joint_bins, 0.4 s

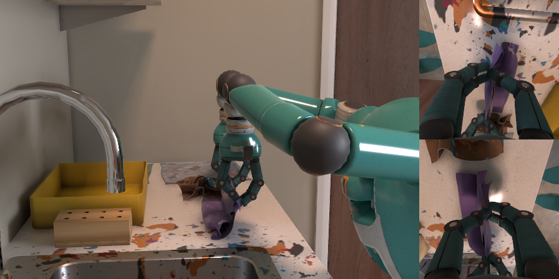R joints 119 53 -66 106 105 -99 -99, 449 -64 77, -1 0 -100, -100 -1 1, 0, tips 0 -6 143, 12 7 145, -12 6 145. L joints 116 56 -63 107 -76 101 79, 455 88 77, 0 0 -100, 100 0 0, 0, tips 0 6 142, 12 -7 145, -12 -7 145. Torso joints 392. Base. Camera 637 1159 412, -11 -98 -18, -99 11 -1

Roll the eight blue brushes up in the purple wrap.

129 128 129 128 129 127 128 0 128 128 128 128 128 128 128 128 128 129 128 128 127 128 129 127 0 128 128 128 128 128 128 128 128 128 128 128 128 128
